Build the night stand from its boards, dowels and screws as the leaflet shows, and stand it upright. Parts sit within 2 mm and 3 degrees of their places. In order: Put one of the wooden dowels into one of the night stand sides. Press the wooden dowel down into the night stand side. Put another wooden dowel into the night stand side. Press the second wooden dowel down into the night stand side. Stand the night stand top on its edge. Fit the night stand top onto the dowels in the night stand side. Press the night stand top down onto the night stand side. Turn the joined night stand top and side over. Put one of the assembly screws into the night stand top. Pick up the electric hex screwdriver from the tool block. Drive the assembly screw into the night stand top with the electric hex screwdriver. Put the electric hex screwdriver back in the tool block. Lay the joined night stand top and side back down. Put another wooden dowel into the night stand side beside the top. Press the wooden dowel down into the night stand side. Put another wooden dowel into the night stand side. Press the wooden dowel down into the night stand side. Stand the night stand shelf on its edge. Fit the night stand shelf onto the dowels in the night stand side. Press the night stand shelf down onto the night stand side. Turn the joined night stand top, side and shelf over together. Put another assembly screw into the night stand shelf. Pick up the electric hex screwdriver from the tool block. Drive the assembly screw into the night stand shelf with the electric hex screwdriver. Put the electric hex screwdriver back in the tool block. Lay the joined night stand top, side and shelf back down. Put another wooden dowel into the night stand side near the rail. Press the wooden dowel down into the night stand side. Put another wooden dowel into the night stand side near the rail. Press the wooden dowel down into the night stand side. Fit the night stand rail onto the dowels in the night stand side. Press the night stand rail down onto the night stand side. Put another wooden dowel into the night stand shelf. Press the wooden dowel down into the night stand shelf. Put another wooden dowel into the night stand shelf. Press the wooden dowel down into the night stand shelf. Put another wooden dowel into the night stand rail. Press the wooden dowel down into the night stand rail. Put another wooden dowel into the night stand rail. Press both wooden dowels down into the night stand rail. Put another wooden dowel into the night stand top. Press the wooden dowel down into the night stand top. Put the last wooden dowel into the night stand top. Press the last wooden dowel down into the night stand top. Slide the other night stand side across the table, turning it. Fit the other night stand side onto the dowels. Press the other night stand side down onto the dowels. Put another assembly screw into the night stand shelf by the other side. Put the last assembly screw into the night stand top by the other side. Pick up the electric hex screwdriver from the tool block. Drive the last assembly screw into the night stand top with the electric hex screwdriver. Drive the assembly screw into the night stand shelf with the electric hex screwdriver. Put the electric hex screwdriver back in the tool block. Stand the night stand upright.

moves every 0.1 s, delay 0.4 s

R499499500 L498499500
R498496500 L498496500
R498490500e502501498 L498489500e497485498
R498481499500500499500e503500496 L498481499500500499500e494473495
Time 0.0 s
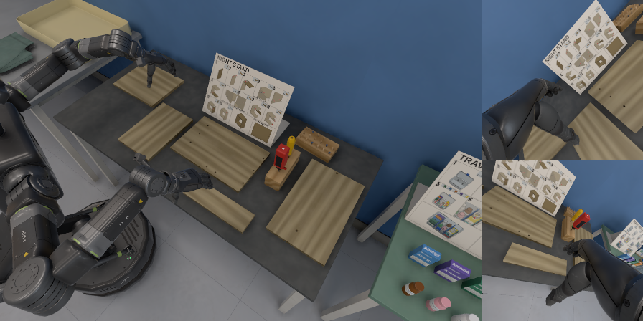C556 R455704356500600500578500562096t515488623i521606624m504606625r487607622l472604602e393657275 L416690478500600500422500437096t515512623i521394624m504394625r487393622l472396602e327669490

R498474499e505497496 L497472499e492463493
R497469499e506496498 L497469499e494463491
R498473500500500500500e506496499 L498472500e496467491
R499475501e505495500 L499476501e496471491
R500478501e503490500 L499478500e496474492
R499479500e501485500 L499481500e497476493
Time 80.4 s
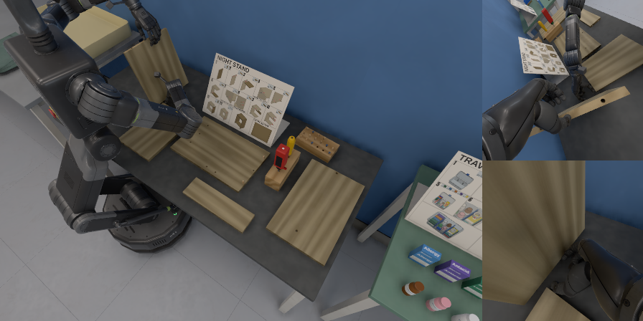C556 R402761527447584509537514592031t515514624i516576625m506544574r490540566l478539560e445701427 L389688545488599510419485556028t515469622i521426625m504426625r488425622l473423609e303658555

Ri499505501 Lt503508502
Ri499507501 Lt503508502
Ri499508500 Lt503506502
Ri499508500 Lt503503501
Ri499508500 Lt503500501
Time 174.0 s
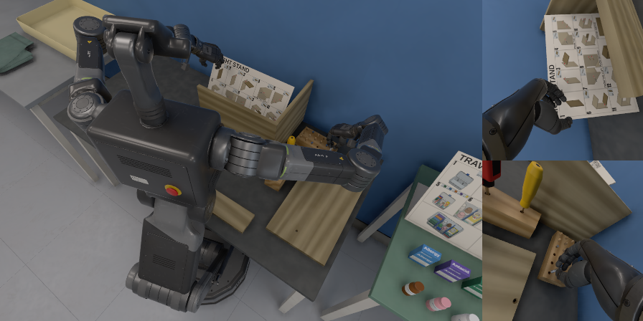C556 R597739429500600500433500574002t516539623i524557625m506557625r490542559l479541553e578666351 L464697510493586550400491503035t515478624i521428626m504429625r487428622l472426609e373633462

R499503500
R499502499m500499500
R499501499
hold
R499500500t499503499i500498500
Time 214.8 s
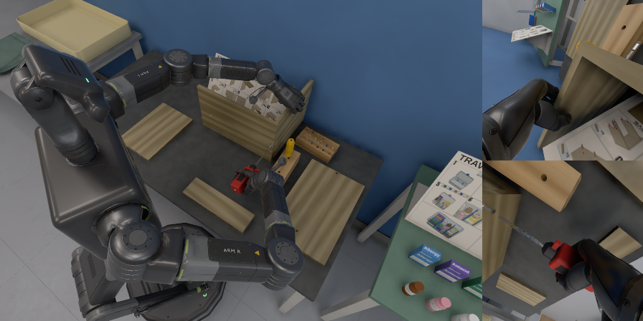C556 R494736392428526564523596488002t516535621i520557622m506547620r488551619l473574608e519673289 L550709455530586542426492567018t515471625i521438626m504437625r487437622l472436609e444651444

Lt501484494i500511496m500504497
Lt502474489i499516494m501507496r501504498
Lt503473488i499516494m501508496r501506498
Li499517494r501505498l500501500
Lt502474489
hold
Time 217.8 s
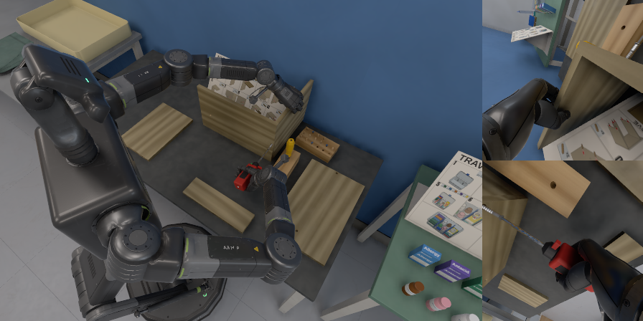C556 R497737396427525564524596489002t516535621i521558623m504547621r488551619l473572608e518675293 L550709455530586542427492568009t516465624i521440626m503442625r488444622l473445609e444651444

R502497503500499500500
Ri497479491m500496498
R502497503
hold
R502497503i497480492m501498499
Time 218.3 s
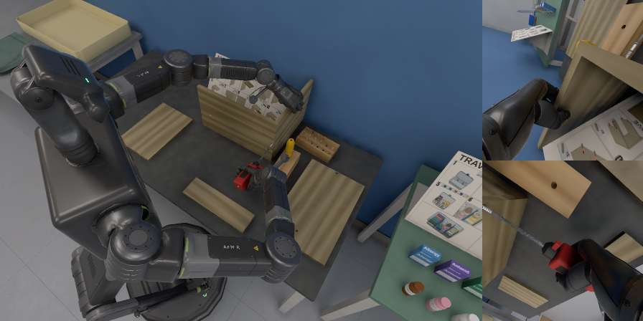C556 R497737396428526564524596489002t516535621i522558623m504546621r488551619l473572608e518675293 L550709455530586542426492567009t516465624i521440626m503442625r488444622l473445609e444651444

hold
R503497502t505537481i499478491
R502498501t506534483i503474488m501495497l497499500
hold
R503497502t506532483i501479491l498498500
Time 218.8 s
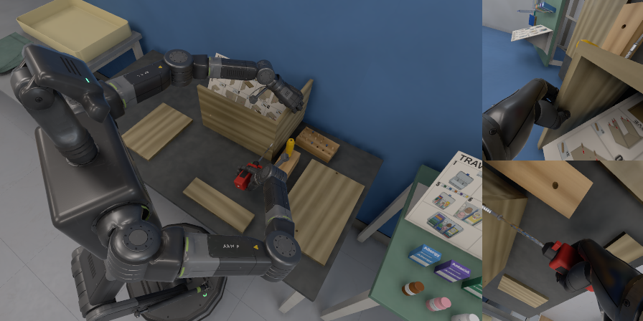C556 R497737397427526564524596488001t515535621i521558622m504546621r488551619l473572608e518675294 L550709456530586542426492567009t516465624i520440626m503442625r488444622l473445609e444651444

Ri500483494l500498500
R503496503
Ri500481492l500498500
R503497502
Ri501479490
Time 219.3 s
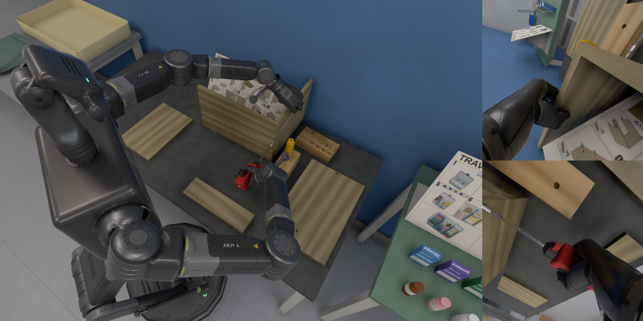C556 R497737397427526563524596488000t514538620i520553621m506546621r488548618l470571608e518675295 L550709456530586542426492567009t516465624i520440626m503442625r488444622l473445609e444651444

R504496503t505533482i499482492m499494496l501498500
R504495503
R504495503i499483493m499495497l501498500
R504496503
hold
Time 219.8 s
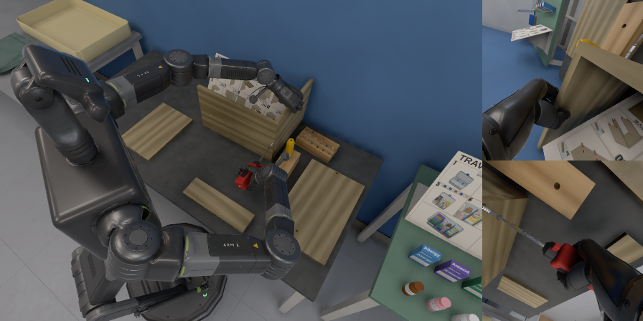C556 R498738397427526563524596488000t514538621i521554621m506546621r488548618l470568608e518675295 L550709456530586542426492567009t516465624i520440626m503442625r488444622l473445609e444651444

R505495504i498485494m499494496l501499500
hold
Rt505533483i497486495l501499500
R505494504i496487496
hold
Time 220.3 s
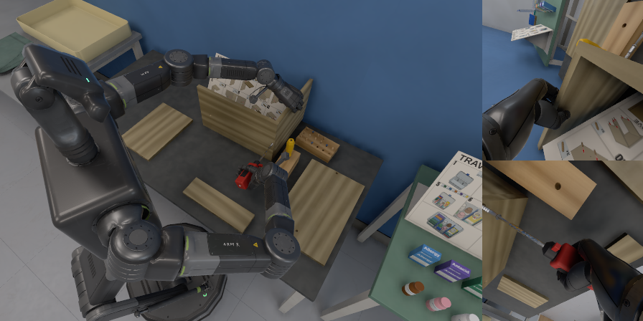C556 R498738398427526563524596488000t514539620i522554621m505546620r488548618l471567608e518675296 L550709456530586542426492567009t516465624i520440626m503442625r488444622l473445609e444651444

Rt505533482i497483493r500498500 Lt506452468m502517491
R504495504i497481492l501500500
hold
R505495504i497483493r501496499
hold
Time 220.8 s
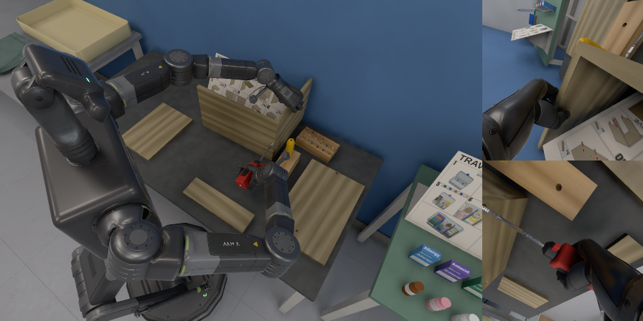C556 R498738398427526563524596487000t515538621i523556623m507545620r488548618l472567608e517675296 L550709456530585543426492567009t516465624i520439626m503442625r488444621l473445609e444651444

R505494504i496485494m498494496
Ri494489497r500495498
Ri495486495
Ri497482492r500496498
Ri498479490r500498500
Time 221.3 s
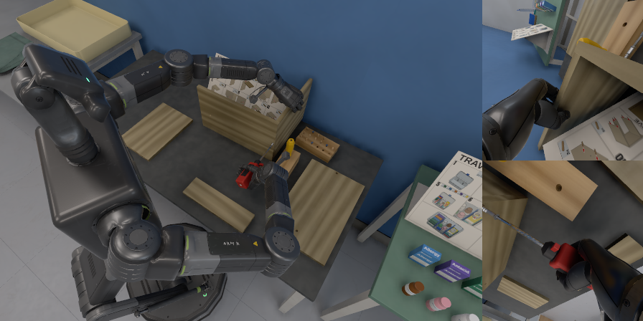C556 R498738398427526563523596487000t516538621i526554622m507545620r489549619l473568608e517675297 L550709457530585543426492567009t515465624i520440626m504442625r488444621l473445609e444651444

Ri497482493m499494496
Ri496486495l501500500
Ri500482493r501499499l501500500
R502498501i501479490m501495495r501500500l500498500
Ri500480491m501495496r501499499
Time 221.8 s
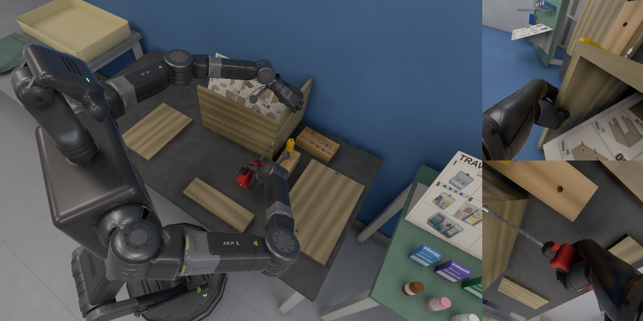C556 R499738399427527563524596487000t516538620i524554621m506545619r488549619l473568608e517675297 L550709457530585543426492567009t515465624i520440626m504442625r488444621l473445609e444651444

Rr501495497
R503497502i499484494r501494497l498498500
hold
R504496502
R504494503i495488496r500497499l500497500
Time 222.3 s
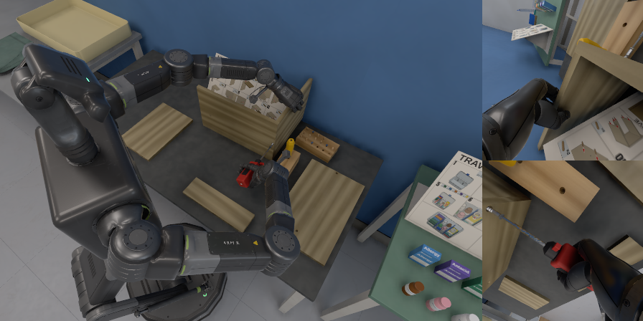C556 R499737399427527563525596488000t515539620i521553621m505544618r488550620l473566609e517675297 L550709456530585543426492567009t515465624i520440626m504442625r488444621l473445609e444651444

R505493504
Ri496485494l500497500
R505496503i499480491l501497500
hold
R504496504i498482493l502497500
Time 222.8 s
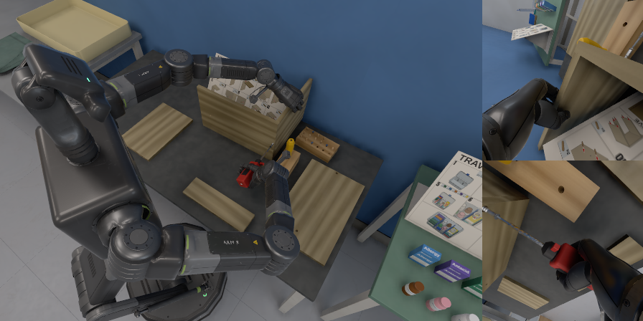C556 R499738399427527563524596487000t516539620i524554622m505543618r489548618l472566609e517675298 L550709457530585543426492567009t515465624i520440626m504442625r488444621l473445609e444651444

hold
R505497503
R505495504i497483493m500496498r500498499l503497499
hold
R505495504 Lt506452469
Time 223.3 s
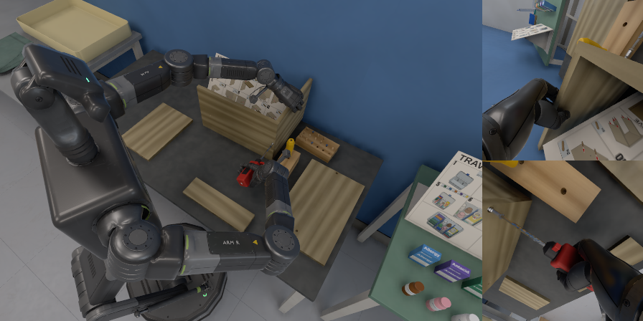C556 R499737400427527563525596488000t515539620i520554621m505543618r489547618l471564609e517675298 L550709457530585543426492567009t515465624i520440626m504442625r488444621l473445609e444651444

R505496503t505532483i500481492r500498500l502498500
hold
R504496504
Rr500499500
R505496504r500501500
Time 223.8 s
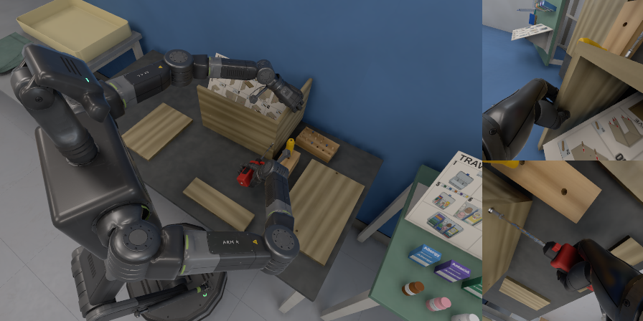C556 R500737400428527563525596488000t515539620i519555622m505543618r488547618l472564608e517675298 L550709457530585543426492567009t515465624i520440626m504442625r488444621l473445609e444651444

hold
hold
R504496504r501496498
hold
R504496504
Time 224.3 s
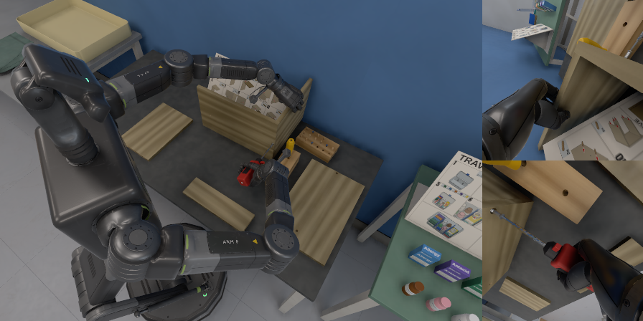C556 R500737401428527563526596488000t515539620i519554621m505543618r488549620l472564609e517675299 L550709457530585543426492567009t515465624i520440626m504442625r488444621l473445609e444651444

Rr500499500l502498499
R505496504
hold
R505496504
hold
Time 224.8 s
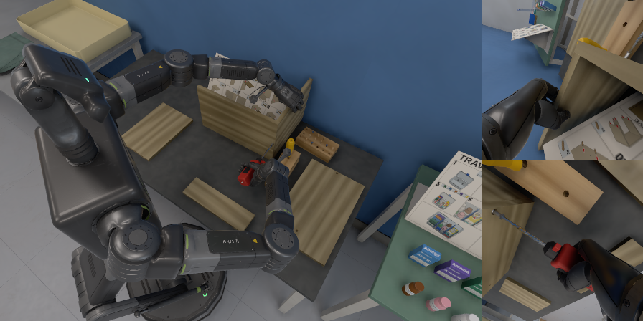C556 R500737401428528563526596488000t515539620i519554621m505543618r488548618l472564609e517675299 L550709457530585543426492567009t515465624i520440626m504442625r488444621l473445609e444651444

hold
R505496504
hold
hold
R504496504t507536477i501481491m500499500r500499500l500500501
